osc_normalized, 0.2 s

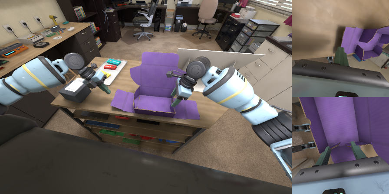R 505 -64 85, -4 24 -97, 100 7 -2, 64. L 483 308 87, 5 -45 -89, 6 -89 46, 0. Base. Head 12 51. Camera 156 17 503, 62 13 -77, 21 -98 0

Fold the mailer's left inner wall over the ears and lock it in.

[0.000, 0.000, 0.000, 0.000, 0.000, 0.000, -0.24, 0.004, 0.039, -0.200, -0.211, -0.014, -0.001, 1.00, 0.000, 0.000, 0.000, 0.000, 0.000]
